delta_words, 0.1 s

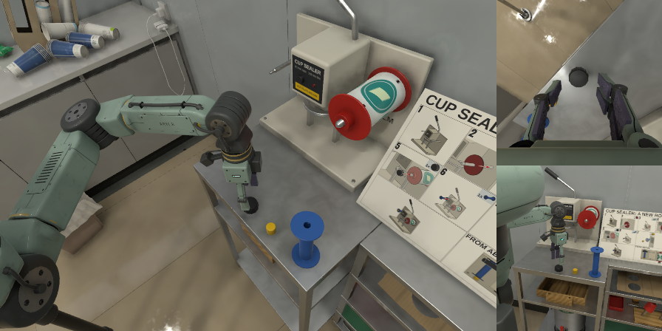R -80 579 411, 0 100 0, 13 0 99, 62. Base. Camera 1446, -10 75 65, 99 13 0

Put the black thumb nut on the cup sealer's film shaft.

R right 1 down 8 near 1 tipaway 0 B500500500
